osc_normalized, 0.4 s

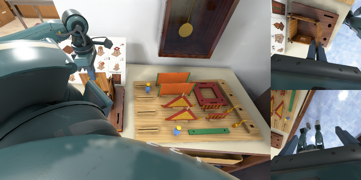R 382 -166 455, 0 0 -100, 0 -100 0, 110. L 210 469 270, 1 0 -100, -64 -77 0, 5. Base. Head 49 49. Camera 81 59 631, 44 50 -75, 75 -66 0

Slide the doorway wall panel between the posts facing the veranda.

[0.000, 0.000, 0.000, 0.000, 0.000, 0.000, -1.00, -0.062, 0.060, -0.071, 0.000, 0.000, 0.000, 1.00, 0.000, 0.000, 0.000, 0.000, 0.000]
